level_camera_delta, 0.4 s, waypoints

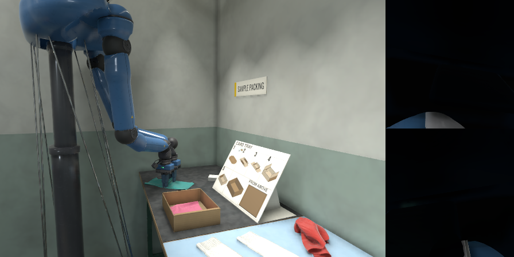R -159 448 1280, 0 100 0, 93 0 -37, 3. L -127 445 1366, 0 100 0, -93 0 36, 15. Base. Camera 462, 0 10 100, 100 1 0

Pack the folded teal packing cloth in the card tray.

R500501500500500500499 L499499501500500500508 B500500500
